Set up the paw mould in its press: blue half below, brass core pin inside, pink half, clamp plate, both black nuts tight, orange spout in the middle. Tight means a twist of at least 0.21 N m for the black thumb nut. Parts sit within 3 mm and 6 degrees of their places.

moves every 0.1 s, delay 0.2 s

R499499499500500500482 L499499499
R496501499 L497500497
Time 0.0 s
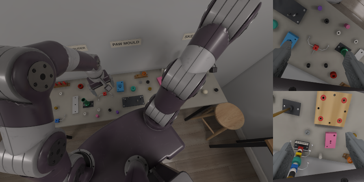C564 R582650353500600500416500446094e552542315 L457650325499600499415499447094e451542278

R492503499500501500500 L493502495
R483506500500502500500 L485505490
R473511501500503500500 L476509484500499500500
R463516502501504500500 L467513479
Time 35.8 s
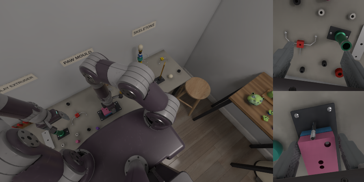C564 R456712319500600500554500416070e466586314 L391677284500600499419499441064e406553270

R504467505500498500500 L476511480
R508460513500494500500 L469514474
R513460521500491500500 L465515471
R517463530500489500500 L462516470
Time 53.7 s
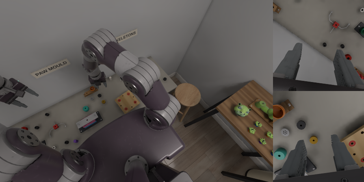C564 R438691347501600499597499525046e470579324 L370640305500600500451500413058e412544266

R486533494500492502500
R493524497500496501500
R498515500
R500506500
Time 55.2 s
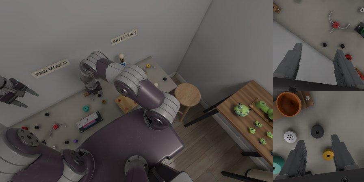C564 R429710344500600500591500541046e463595324 L370640305501600500451500413058e412544266

R501502501
R500506501
R499512502500499501500
R499517503500498501500
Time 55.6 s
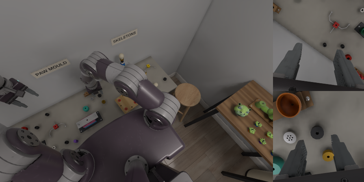C564 R429711345501600500591500541046e463596324 L370640305501600500451500413058e412544266

R500519503
R500519502501499500500
R500514500501499501500
R501508499 L502498499
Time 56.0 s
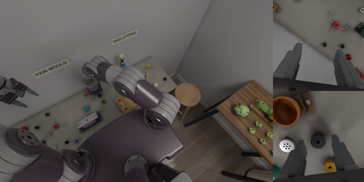C564 R428720346500600500590500543046e462605325 L370640305501600500451500413058e412544265

hold
R501500500500500500500
hold
R501499500500500500460
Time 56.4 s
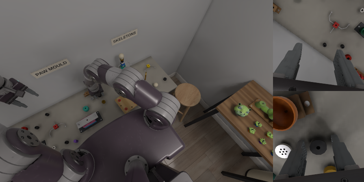C564 R428722346500600500590500543046e462607325 L370640305501600500451500413058e412544265

R501499500500500500460
R501499499500500500463
hold
hold
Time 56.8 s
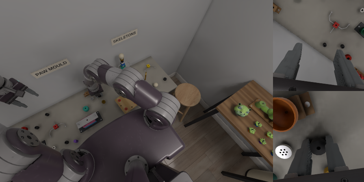C564 R428722346500600500590500543028e462607325 L370640305501600500451500413058e412544265

hold
R501495500
R501489500
R502481500
R502473498500499500500
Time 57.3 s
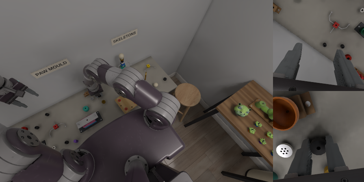C564 R428720346500600500590500543028e462605325 L370640305501600500451500413058e412544265

R502466489500496500500
R502464479500492500500
R502469470500487500500
R502478463499484499500
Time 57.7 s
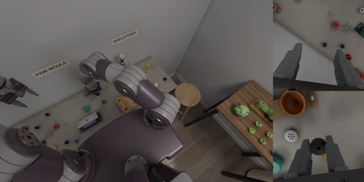C564 R428706341499600501587501549028e463591321 L370640305501600500451500413058e412544265

R502483461499483499500
R502485461499482500500
R503485460499482500500
R503485460499483500500 L502499500
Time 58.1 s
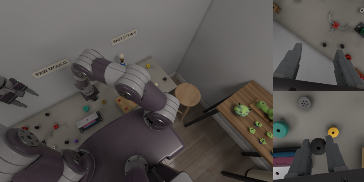C564 R429698325499600501572500569028e463580311 L370640305501600500451500413058e412544266

R503485461500483499500
R502487463500484499500
R502494469499487500500
R502502476499490500500
